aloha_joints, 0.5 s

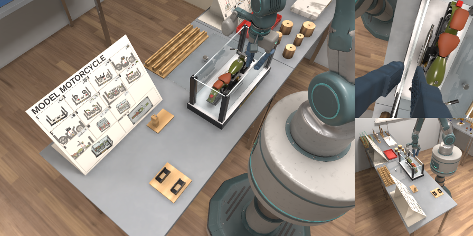R joints 31 24 138 0 17 59, 335 -181 954, 0 0 -100, 100 0 0, 18. Torso joints 267. Base. Camera 71 545 1706, 36 -42 -83, -78 -63 -2
[0.536, 0.415, 2.416, -0.002, 0.304, 1.035, 0.20, 0.267, 0.000, 0.000, 0.000]

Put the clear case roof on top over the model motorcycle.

[0.482, 0.482, 2.151, -0.002, 0.505, 1.089, 0.46, 0.267, 0.000, 0.000, 0.000]
